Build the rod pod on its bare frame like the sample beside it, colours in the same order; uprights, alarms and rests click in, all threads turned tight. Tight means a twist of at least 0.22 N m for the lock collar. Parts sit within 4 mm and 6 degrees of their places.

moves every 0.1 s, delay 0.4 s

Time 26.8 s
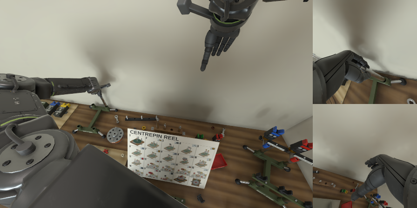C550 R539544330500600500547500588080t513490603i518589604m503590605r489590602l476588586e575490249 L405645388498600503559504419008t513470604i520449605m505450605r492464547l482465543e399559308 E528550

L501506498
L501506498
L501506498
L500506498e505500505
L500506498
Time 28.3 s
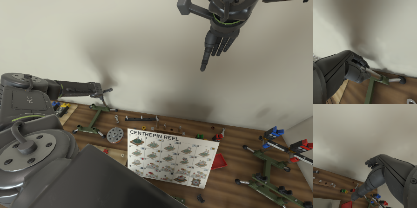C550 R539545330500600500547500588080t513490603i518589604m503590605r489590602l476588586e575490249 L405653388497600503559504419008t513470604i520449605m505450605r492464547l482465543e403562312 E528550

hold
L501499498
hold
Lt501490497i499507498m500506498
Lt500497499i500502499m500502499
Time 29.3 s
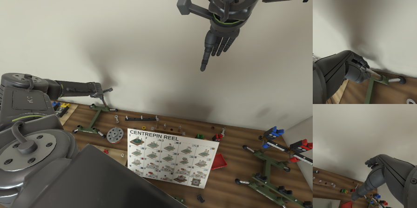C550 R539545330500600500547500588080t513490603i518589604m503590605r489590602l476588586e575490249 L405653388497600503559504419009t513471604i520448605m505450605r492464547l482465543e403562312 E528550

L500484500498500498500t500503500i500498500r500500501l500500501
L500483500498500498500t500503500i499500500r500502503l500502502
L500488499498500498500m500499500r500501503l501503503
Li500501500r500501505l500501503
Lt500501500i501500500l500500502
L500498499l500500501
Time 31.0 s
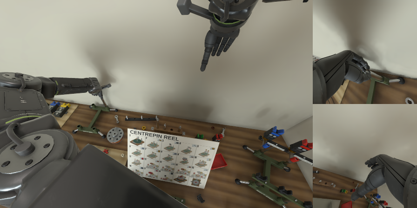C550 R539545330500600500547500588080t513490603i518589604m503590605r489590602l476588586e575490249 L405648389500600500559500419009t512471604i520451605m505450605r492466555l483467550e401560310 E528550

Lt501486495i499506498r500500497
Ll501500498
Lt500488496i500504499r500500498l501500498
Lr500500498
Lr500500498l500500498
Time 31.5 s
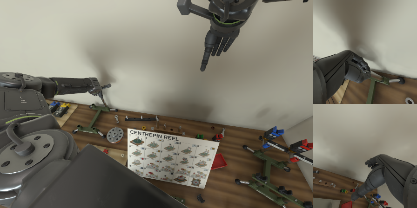C550 R539545330500600500547500588080t513490603i518589604m503590605r489590602l476588586e575490249 L405648389500600500559500419003t513468603i519454604m505451605r492466554l482467549e401560310 E528550

hold
Lt499490496r500499498l500500498
Li499502499
Lt499491497l500499499
Lr500499499
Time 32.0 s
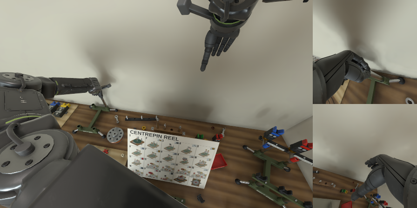C550 R539545330500600500547500588080t513490603i518589604m503590605r489590602l476588586e575490249 L405648389500600500559500419002t513467604i520456604m504451605r492467550l483467545e401560310 E528550

L500498498
hold
Lt499491497m501508497r499499499l500499499
hold
Lt499492497
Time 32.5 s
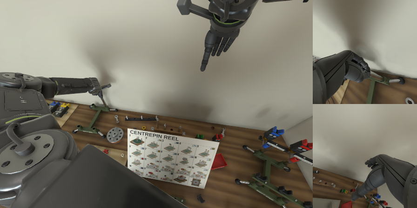C550 R539545330500600500547500588080t513490603i518589604m503590605r489590602l476588586e575490249 L405648389500600500559500419002t513468604i519456604m504451605r492465548l482466544e401560310 E528550

Li500501499
L501499498t502492497i500501500m499506497
L501501498t502493497
L501503498
L501505498i499502499
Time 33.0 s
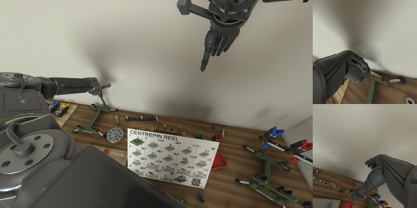C550 R539545330500600500547500588080t513490603i518589604m503590605r489590602l476588586e575490249 L405648389500600500559500419003t512468604i519456604m506450606r491464547l482465543e401560310 E528550

L500506498t500489497i499503499m500507498
L500508498t501484494i499504498m500508497
L500510499t501481492i499505498m500509496
L500512499
L500512498t502483493
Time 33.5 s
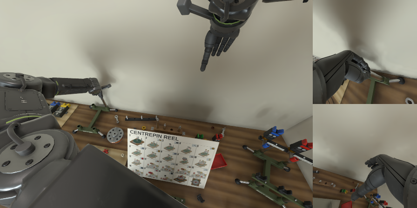C550 R539545330500600500547500588080t513490603i518589604m503590605r489590602l476588586e575491249 L405648389500600501559501419003t513469603i519456604m505451605r491464547l482465543e401560311 E528550

L500513498t502484494i499504499
hold
Lt502485494
Li499503499m500508496
Lt502486494
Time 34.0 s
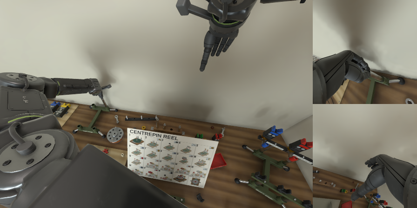C550 R538545330500600500547500588080t513490603i518589604m503590605r489590602l476588586e574491251 L405649391500600502559501419002t513468604i519457603m505451605r491464547l482465543e401561313 E528550

Lt502486495
L500511498t501493498i500501500m500504499
L500509498t500500501i500500501m500500501
L500507498t500501500i500499500m500499500
L500505498t500501500i500498500m500498500
L500504498t500502500i500497501m500497500
L500502498t500503500i501496501m500496500
L500500497t501506500i501490502m500495500r500500502l500501503
L500496497t501507500i501486503r500501503
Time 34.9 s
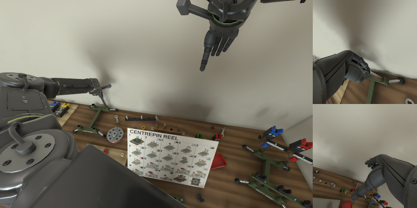C550 R538545330500600500547500588080t513490603i518589604m503590605r489590602l476588586e574491250 L405649390500600501559501419004t512470604i519457603m504451605r491464547l482465543e401560312 E528550

L499489498i501484504m501498500r501502504l500502505
L499482500499500500500t500502500i501490502m501499500r500501505
L499481500498500500500i500499500r500500503l500500502
L500486499i500503500r500499503l501500501
L501493498r500500502l501500501
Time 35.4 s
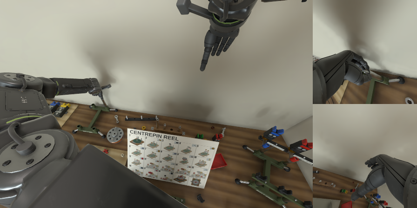C550 R538544330500600500547500588080t513490603i518589604m503590605r489590602l476588586e575491249 L405648389500600500559500419018t513476604i520447604m505445605r491465550l481466545e401560311 E528550

hold
Ll500500501
Ll500500501
L499501497500499500500t500503501i500497500m500496500
L494508490501492500500t500509501i500491500m500491500
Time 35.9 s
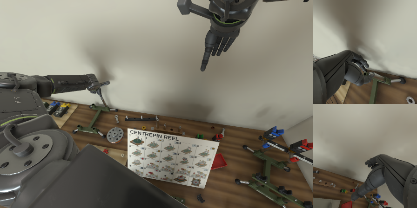C550 R539544330500600500547500588080t513490603i518589604m503590605r489590602l476588586e575490249 L405643389500600499559499419021t513478604i520444606m505444605r492466555l482467549e400558309 E528550

L487517481501482501500t500509500i500491500m500491500
L478529471501471501500
L472537463501463501500
L469543459501458500500
L469545458501458500500e515516513
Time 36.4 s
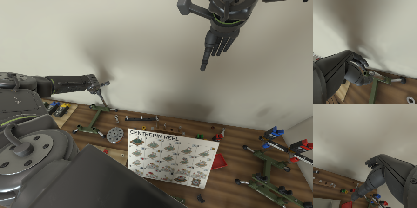C550 R539545330500600500547500588080t513490603i518589604m503590605r489590602l476588586e575490249 L404645388500600499562499422032t513483605i520439606m505438605r492466555l482467550e400559309 E528550

L473543464501463500500e518520515
L478538472500471501500
L487526482500482501500
hold
hold
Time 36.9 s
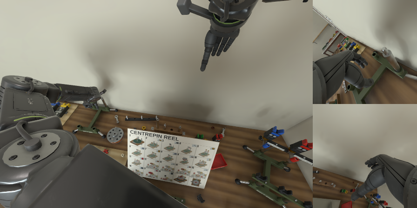C550 R539544330500600500547500588080t513490603i518589604m503590605r489590602l476588586e575490249 L392661373501600500593499464040t513487604i520435606m505435605r492466555l482467550e402563311 E528550

hold
hold
hold
L501510499
L501520498
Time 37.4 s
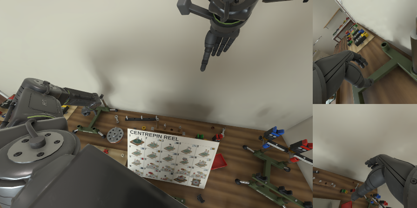C550 R539545330500600500547500588080t513490603i518589604m503590605r489590602l476588586e575490249 L388670368500600500599500484040t513487604i520435606m505435605r492466555l482467550e407569314 E528550

L501529498
L501531498
L501527498
L501521498500499500500
hold
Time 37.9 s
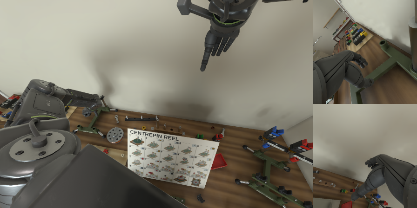C550 R539545330500600500547500588080t513490603i518589604m503590605r489590602l476588586e575490249 L388674368500600500599500484040t513487604i520435606m506435605r492466555l482467550e408571315 E528550

hold
L500500498
hold
hold
hold
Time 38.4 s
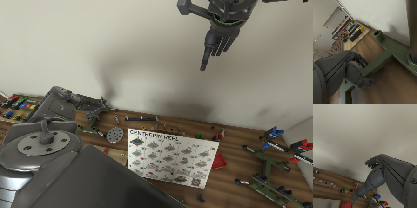C550 R539545330500600500547500588080t513490603i518589604m503590605r489590602l476588586e575490249 L388683368500600500599500484040t513487604i520435606m505435605r492466555l482467550e415580317 E528550

Lt500495500i500506500m500505500
hold
Lt500495500i500506500m500505500
Lt500496500i500506500m500505500
Lt500496500i500506500m500505500
Li500506500m500505500
Lt500496500i500501499m500505500
Lt500496500m500500499
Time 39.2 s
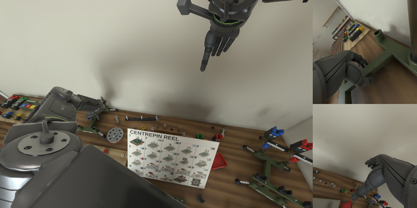C550 R539545330500600500547500588080t513490603i518589604m503590605r489590602l476588586e575490249 L388683368500600500599500485030t513483604i520440606m505439605r492466555l482467550e416580317 E528550

Lt499500500i499504499m500501499
Lt501485495i498512497m499509496r500500499l500500499
Lt503471488i497520494m499517493r500500497l501500498
Lt505461479i497524490m499522489
Ll501500498
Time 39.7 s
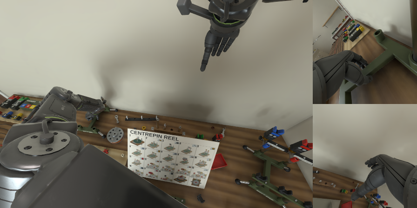C550 R539545330500600500547500588080t513490603i518589604m503590605r489590602l476588586e575490249 L388683368500600500599500485022t513478605i520444605m506443605r492466555l482467550e416580317 E528550

Lt506462479i499524490r500500498l500500498
L501498496500500500500i502525489r500500498
Lr500500498l500500498
hold
Lt505462479i496524490r500500498l501499498
L501499498
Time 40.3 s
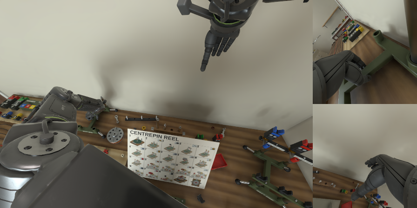C550 R539545329500600500547500588080t513490603i518589604m503590605r489590602l476588586e575490248 L388684368500600500599500484018t511476604i514446605m502446605r492466552l482467547e416580316 E528550

L498498495
L494498491t504462479m502520490r500499498l500499499
L491498488
L488498485
L485498483
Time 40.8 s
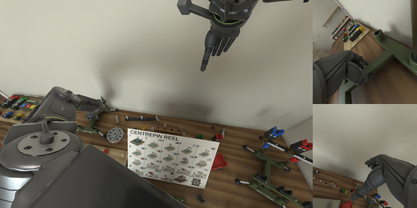C550 R539545330500600500547500588080t513490603i518589604m503590605r489590602l476588586e576490249 L388683368500600500599500484018t513476604i520446606m502446605r492466549l483466544e416580317 E528550

L483498481
L482498480t503459478i496521490r499499499l500499499
L482499481
hold
hold
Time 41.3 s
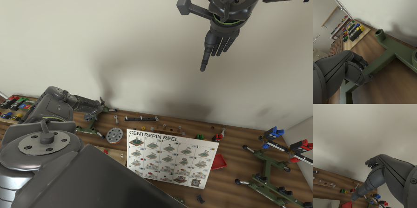C551 R538545329500600500547500588080t513490603i518589604m503590605r489590602l476588586e574490247 L385683365501600501599499484018t516478604i521448606m503448604r492465547l482465543e412579314 E528550

L492499492
hold
hold
hold
L501499499500500500500
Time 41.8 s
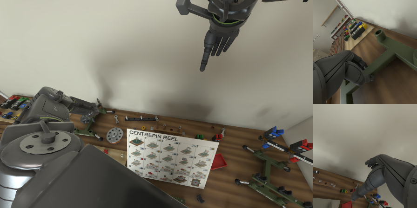C550 R538545329500600500547500588080t513490603i518589604m503590605r489590602l476588586e574490248 L381683361501600501599499484017t517480605i517450605m503450604r491464547l482464542e409578313 E528550

L501499499
hold
hold
L501499499500500500500 B500500500
hold
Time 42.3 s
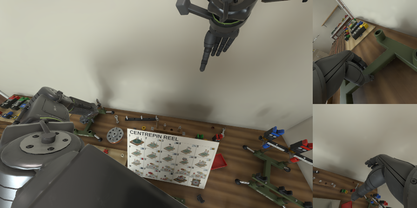C550 R538545329500600500547500588080t513490603i518589604m503590605r489590602l476588586e574490249 L381683361501600500599499484017t516479605i516449605m503450604r491464547l482464542e409577313 E528550

hold
hold
hold
L499499497500499501500t501477493i501512496m501509496
L497499496500498502500t499500500i500501500m500501500
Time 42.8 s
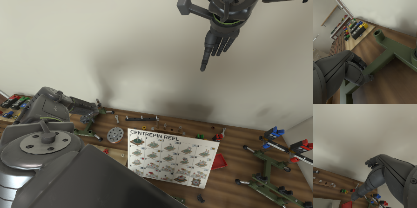C550 R539545330500600500547500588080t513490603i518589604m503590605r489590602l476588586e575490249 L382683361501600500599499483017t516479605i516449605m503449604r491464547l482464542e410578313 E528550

Lt500501500i500499500m500499500
Lt500501500i499498500m500498500
Lt500500499i499497500m500498500
L499497498t499501499i499497500m499497500
L499489498500501500500t498505499i501491500m500491500r500500502l500501503
L500479499t496507500i502490500m501489501r500501503l500501502
L500466499t496505500i503491500m502491501r500502506l500501503
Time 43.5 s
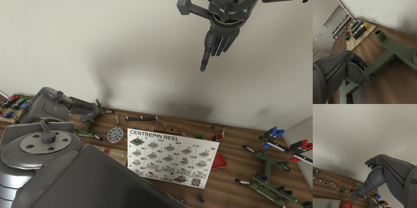C550 R538545330500600500547500588080t513490603i518589604m503590605r489590602l476588586e575490249 L381683360500600500599500485023t517483605i516447605m503448604r491464547l482464542e410578313 E528550

L501461499t498501500i503495500r500500504l501502505
L501468498t499498500i502498500m502498500r500500503
Lt500498500r500500502
hold
Lr500500502l500500501
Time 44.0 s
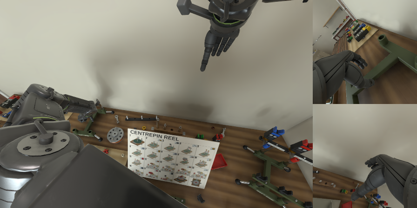C550 R539545330500600500547500588080t513490603i518589604m503590605r489590602l476588586e575490249 L381677360500600500599500484041t513490604i518436605m504436605r491466551l482466545e406573312 E528550

hold
Lr500500501
L506496501500504500500t500495500i500505500m500505500
L516491505500512500500
L529485510500522500500t500495500
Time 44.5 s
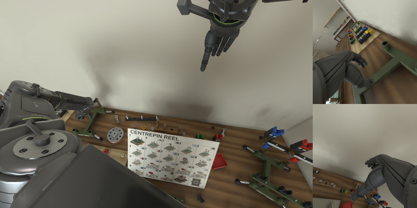C550 R539545330500600500547500588080t513490603i518589604m503590605r489590602l476588586e575491249 L381671360500600500599500484040t513488604i519434605m505435605r491466555l482467550e402567309 E528550

L540480515500531500500t500496500i500502500
L548477517500537500500t501485497i500507499m500507498r500500498l500500499
L552476518500541500500t500498500i500501500m500502500r500501500l501500500
L554477517501542500500t500503500m500499500r500500501
L554477516501542499500t499507501m500496501l500500501
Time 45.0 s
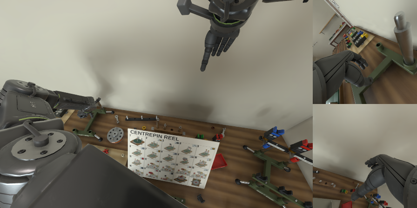C550 R539545330500600500547500588080t513490603i518589604m503590605r489590602l476588586e575490249 L386668363500600500595500469031t513483604i519439605m505440605r491466555l482467550e401566309 E528550

L554478514500542499500
L555478512500542499500
L555479510500543500500
L556480508501543500500
L556482506500542500500
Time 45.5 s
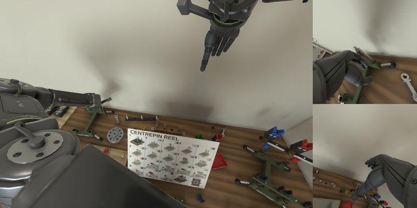C550 R539545330500600500547500588080t513490603i518589604m503590605r489590602l476588586e575491249 L408659371500600500563500422028t513481604i519441605m505440605r491466555l482467550e397561306 E528550

L556483503500542499500
L556484501500542499500
L557486498500542499500e508497512
L558487495500542499500
L558489492500542499500
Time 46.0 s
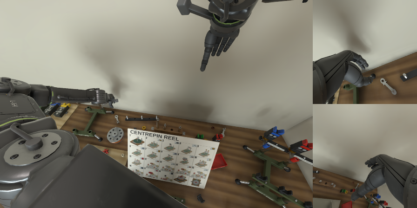C550 R539545330500600500547500588080t513490603i518589604m503590605r489590602l476588586e575491249 L430651375499600500508500400029t512481604i519441605m505440605r491466556l482467550e396559305 E528550

L559491487500543499500
L559493482500543499500
L561496477500542499500
L562499471500542499500
L563501467500542500500
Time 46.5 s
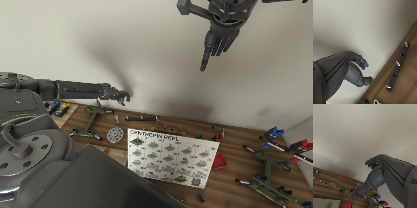C550 R539545330500600500547500588080t513490603i518589604m503590605r489590602l476588586e575490249 L453646374499600500450499413029t512481604i519441605m505440605r491466556l482467550e399558309 E528550

L563501465500542499500
L563502464499542499500e534512524
L563503464499542499500e538514524
L558506467499538499500e541517523
L548511472499532500500e537518518
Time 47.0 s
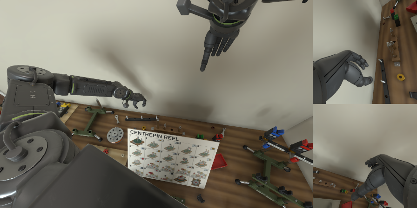C550 R538545330500600500547500588080t513490603i518589604m503590605r489590602l476588586e575490249 L478645364499600501410500457029t512481604i519441605m505440605r491466556l482467550e408558317 E528550

L532512480500522500500e528516512
L517508488e516510506
L507503494500505499500e507506502
Le503502501
hold
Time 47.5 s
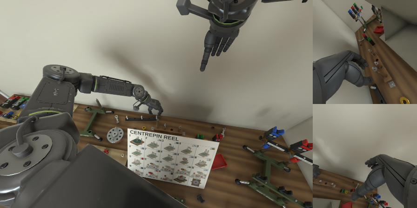C550 R538545330500600500547500588080t513490603i518589604m503590605r489590602l476588586e575490249 L501648352500600500400500509029t512481604i519441605m505440605r491466556l482467550e422564326 E528550

L500499499
hold
L500502499
L500514499
L500528498
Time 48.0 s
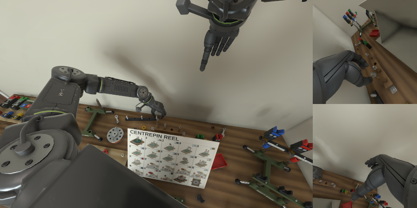C550 R538544330500600500547500588080t513490603i518589604m503590605r489590602l476588586e575490249 L504649350500600500401500517029t512481604i519441605m505440605r491466556l482467550e426566328 E528550

L500534498501500501500
L500531497
L500519498
L500509498
hold
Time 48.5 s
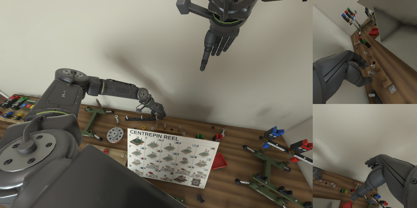C550 R538544330500600500547500588080t513490603i518589604m503590605r489590602l476588586e575490249 L503655350500600500401500517029t512481604i519441605m505440605r491466556l482467550e427568328 E528550

hold
hold
hold
Lt500496500i501504500m500505500
hold
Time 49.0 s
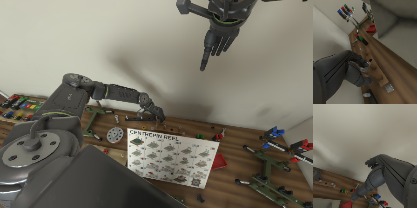C550 R538544330500600500547500588080t513490603i518589604m503590605r489590602l476588586e575490249 L503662350499600500401499517029t512481604i519441605m505440605r491466556l482467550e429573327 E528550

Lt500496500i500505500m500505500
Lt500497500i500505500m500505500
Lt500497500i500505500m500505500
Lt500497500i500505500m500505500
Lt500497500i500505500m500505500
Lt500496500i500505500m500505500
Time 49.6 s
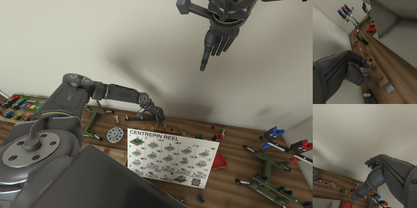C550 R538544330500600500547500588080t513490603i518589604m503590605r489590602l476588586e575490249 L503661350499600500401499516020t513477604i520445605m505445605r491466556l482467550e429573327 E528550

Lt500501500i499500500m500505500
Lt500499500i499502500m500501500
Lt501492498i499505498m500502498r500500499l501500499
Lt501486496i499507497m499504497r500500497l501500498
hold
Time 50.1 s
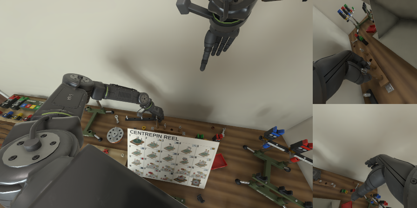C550 R538544330500600500547500588080t513490603i518589604m503590605r489590602l476588586e575490249 L503661350499600500401499516011t512475605i521451606m506452606r491466556l482467550e429573327 E528550

Lm500505498l501500498
Lt502488497i499507498m500505498r500500498l501500498
Lr500500498
Lr500500498l500500498
hold
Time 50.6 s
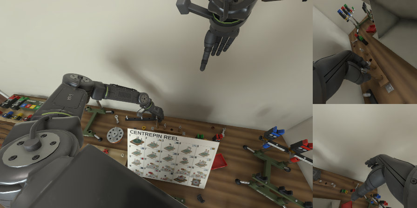C550 R538544330500600500547500588080t513490603i518589604m503590605r489590602l476588586e575490249 L503662350499600500401499516009t512474604i520452605m505453605r491466553l482467548e429573327 E528550

L501498499r500500498l500500498
L501489499
L498479498500498500500
L484471496500490500500i498508497r500499498l500499499e479475497
L468470494500480500500
L450470492500469500500t502487496l500499499
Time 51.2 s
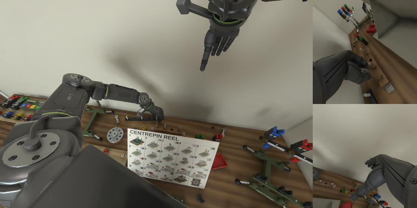C550 R538544330500600500547500588080t513490603i518589604m503590605r489590602l476588586e575490249 L503661350499600500401499516009t512473604i521452606m505453605r492466550l482467545e429573327 E528550

L439471489500462500500t502485495i497509497m500506497r500499499l500499499e440471465
L434472487499458499500t503483494i497510496m500507497
L433473487499456499500r500499499l500499499
L432474490500456499500
L431476493500456500500
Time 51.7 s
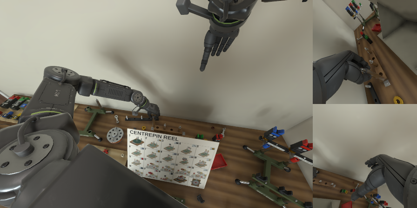C550 R538545330500600500547500588080t513490603i518589604m503590605r489590602l476588586e574490249 L495652349499600501400499498008t512474604i521452606m505453605r492465548l482466544e419563324 E528550

L430479498500456500500
L429482503500456500500e470491442
L427485510500455500500e477496448
L426489515500455500500e484500457
L424493521500455501500e489502467
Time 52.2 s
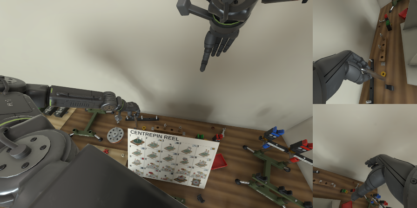C550 R538545330500600500547500588080t513490603i518589604m503590605r489590602l476588586e575491249 L467641345500600500419500442008t513473604i520451606m506453605r492464547l482465543e394557302 E528550

L423496526499456501500e494504479
L423498532499456501500
L423501537500457501500
L423503541500458501500
L424505544500459501500
